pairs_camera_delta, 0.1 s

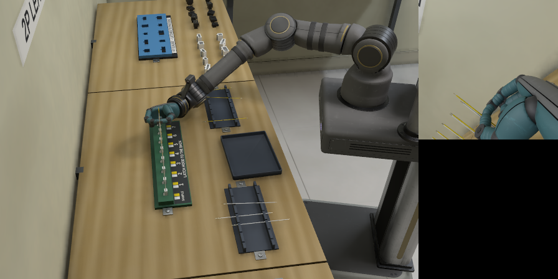R -128 -39 1213, 13 49 -86, -99 11 -9, 0, tips 15 33 90, 16 42 91, 6 37 53. Base. Camera 1647, 0 -78 -63

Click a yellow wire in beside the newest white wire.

position x=+0 y=+0 z=+0 thumb thumb_x=+1 thumb_y=+5 thumb_z=-2 index index_x=+1 index_y=-6 index_z=-3 middle middle_x=+0 middle_y=+0 middle_z=+1 | base forward=+0 left=+0 turn_left=+0.0
